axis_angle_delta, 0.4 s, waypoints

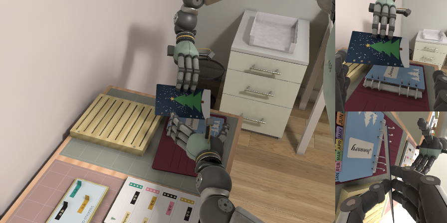R 455 -247 123, -18 82 -54, -31 47 83, 0, tips 0 -8 144, 23 7 146, 0 6 146, -23 6 147. L 387 -98 110, 26 -95 -16, -96 -25 -8, 126, tips 0 76 145, 23 -74 147, 0 -74 147, -23 -74 147. Base. Camera 352 633 747, 13 -76 -63, -98 -21 6

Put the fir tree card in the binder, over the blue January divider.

right position: -3.9 -1.0 -2.7; rotation: 0.55 0.50 -0.67 16.8; thumb: 0.0 1.3 -0.7; index: 0.0 -0.9 -0.4; middle: 0.0 -0.8 -0.3; ring: 0.0 -0.9 -0.4
left position: 0.0 0.0 0.0; rotation: -0.97 0.03 0.24 0.1
base: 0.0 0.0 0.0
